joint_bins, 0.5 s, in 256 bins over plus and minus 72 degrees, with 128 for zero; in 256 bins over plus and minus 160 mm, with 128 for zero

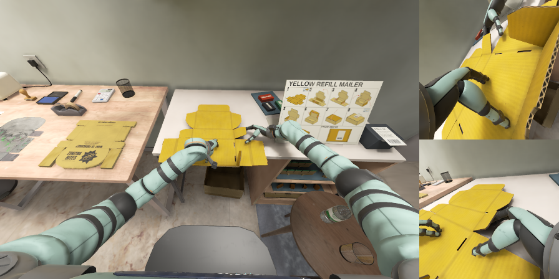R joints 46 40 -43 57 130 -54 13, 575 -166 32, -24 78 -57, 97 20 -14, 61, tips 13 5 106, 17 77 107, 3 79 105. L joints 33 14 -41 96 33 -80 48, 486 -1 13, 13 -1 -99, -88 47 -12, 81, tips 12 11 103, 18 -88 105, 3 -90 105. Torso joints 309. Base. Head 1 47. Camera 101 1 574, 64 2 -77, 2 -100 0

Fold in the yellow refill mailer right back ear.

155 117 118 110 112 97 100 131 128 125 127 129 125 126 128 119 128 131 127 131 124 138 122 128 255 130 127 128 128 128 128 128 128 128 128 128 128 128 128 128
